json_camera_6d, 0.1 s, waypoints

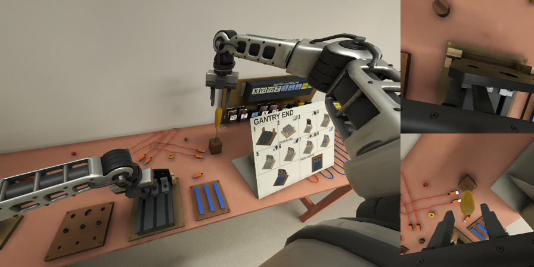R 79 -122 547, 0 77 64, 96 18 -22, 46. L -206 203 482, -5 62 79, 97 -15 18, 18. Base. Camera 538, 0 -77 -64
{"right": {"position": [0.079, -0.122, 0.547], "rotation": [0.282, -0.616, 0.736, 0.959, 0.180, -0.217], "gripper": 0.046}, "left": {"position": [-0.206, 0.203, 0.482], "rotation": [-0.230, -0.773, 0.591, 0.972, -0.151, 0.180], "gripper": 0.018}, "base": [0.000, 0.000, 0.000]}

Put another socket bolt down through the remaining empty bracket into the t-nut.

{"right": {"position": [0.079, -0.114, 0.554], "rotation": [0.280, -0.621, 0.732, 0.960, 0.180, -0.214], "gripper": 0.046}, "left": {"position": [-0.206, 0.202, 0.481], "rotation": [-0.232, -0.769, 0.595, 0.972, -0.156, 0.178], "gripper": 0.018}, "base": [0.000, 0.000, 0.000]}
